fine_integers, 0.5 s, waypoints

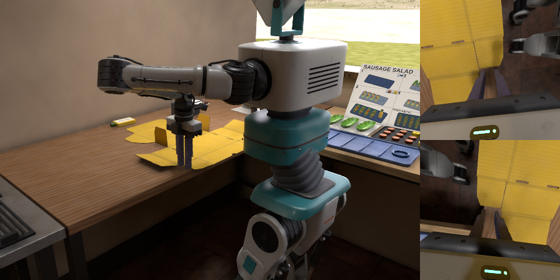R 358 -252 22, 0 0 -100, 100 7 0, 26. L 328 190 21, 0 1 -100, -100 -7 0, 26. Base. Camera -564 927 550, 67 -65 -36, -69 -72 0
35812,-25226,2192,-21400,-22966,59,2576,32821,19005,2148,-22939,21394,57,2628,0,0,0

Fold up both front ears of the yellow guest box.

35764,-25109,1278,-21789,-22587,10,2576,32712,18685,1250,-23316,21001,12,2628,0,-2,-2
